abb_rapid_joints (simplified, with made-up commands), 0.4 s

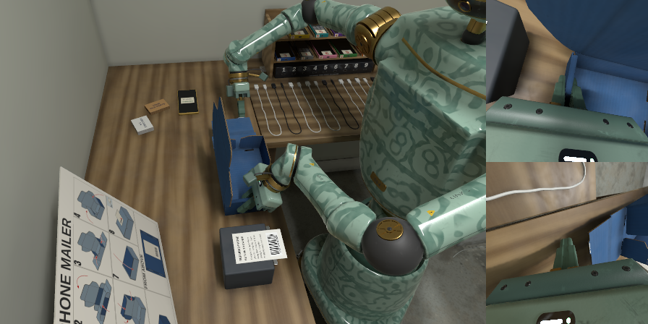R joints -14 81 0 96 133 -74 22, 367 -443 25, 9 51 -85, 15 84 52, 0. L joints 82 5 -102 93 60 -81 -63, 503 -86 36, 53 -22 -82, -18 -97 14, 9. Torso joints 297. Base. Camera 717 423 766, -27 -65 -71, -93 36 3
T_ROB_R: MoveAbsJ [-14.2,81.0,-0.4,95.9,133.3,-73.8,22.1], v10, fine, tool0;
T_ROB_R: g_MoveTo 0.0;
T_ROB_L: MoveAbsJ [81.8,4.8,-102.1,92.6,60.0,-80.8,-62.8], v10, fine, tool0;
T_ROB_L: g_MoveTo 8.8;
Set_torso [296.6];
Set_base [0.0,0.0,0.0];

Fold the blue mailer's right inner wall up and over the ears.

T_ROB_R: MoveAbsJ [-9.7,80.0,-4.3,98.5,130.4,-73.0,25.6], v50, fine, tool0;
T_ROB_L: MoveAbsJ [81.7,4.8,-102.0,92.3,60.2,-80.4,-63.1], v10, fine, tool0;
T_ROB_L: g_MoveTo 4.3;
Set_base [0.0,-0.1,0.0];
